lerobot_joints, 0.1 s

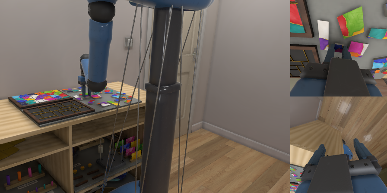R joints 52 30 84 0 -114 0, 403 -624 130, 0 0 -100, -78 -62 0, 94. L joints -22 10 98 0 -108 14, 464 63 40, 0 0 -100, -14 -99 0, 28. Torso joints 727. Base. Camera -867 860 532, 68 -67 -30, -69 -72 6
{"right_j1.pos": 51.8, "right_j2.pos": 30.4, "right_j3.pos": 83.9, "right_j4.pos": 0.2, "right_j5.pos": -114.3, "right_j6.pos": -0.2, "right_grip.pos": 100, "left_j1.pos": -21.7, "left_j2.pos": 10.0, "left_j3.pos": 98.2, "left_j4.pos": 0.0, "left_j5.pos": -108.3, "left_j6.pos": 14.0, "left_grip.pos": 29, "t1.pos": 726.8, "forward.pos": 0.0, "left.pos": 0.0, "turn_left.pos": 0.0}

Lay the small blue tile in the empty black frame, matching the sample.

{"right_j1.pos": 51.8, "right_j2.pos": 30.4, "right_j3.pos": 84.1, "right_j4.pos": 0.2, "right_j5.pos": -114.3, "right_j6.pos": -0.2, "right_grip.pos": 100, "left_j1.pos": -20.7, "left_j2.pos": 7.7, "left_j3.pos": 103.6, "left_j4.pos": 0.0, "left_j5.pos": -111.3, "left_j6.pos": 6.6, "left_grip.pos": 23, "t1.pos": 726.7, "forward.pos": 0.0, "left.pos": 0.0, "turn_left.pos": 0.0}
